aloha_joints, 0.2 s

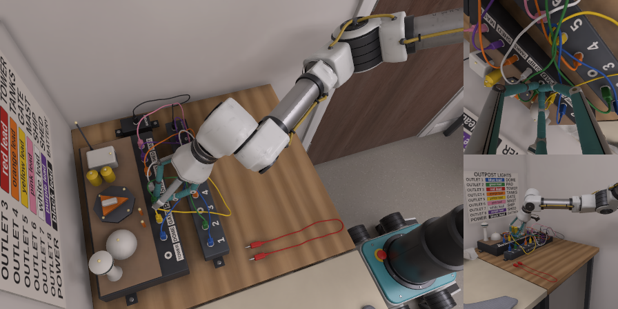R joints 50 36 -56 80 36 -66 -66, 783 -292 77, 53 -4 -85, -21 96 -18, 2, tips 0 -10 199, -1 0 196, -9 7 199. Torso joints 423. Base. Camera 756 39 802, -20 -47 -86, -95 32 5
[0.874, 0.624, -0.985, 1.402, 0.623, -1.157, -1.155, 0.01, 0.000, -0.010, 0.199, -0.001, 0.000, 0.196, -0.009, 0.007, 0.199, 0.423, 0.000, 0.000, 0.000]

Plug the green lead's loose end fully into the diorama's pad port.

[0.872, 0.626, -0.985, 1.405, 0.624, -1.158, -1.155, 0.00, 0.000, -0.005, 0.197, 0.000, 0.000, 0.196, -0.001, 0.001, 0.196, 0.422, 0.000, 0.000, 0.000]
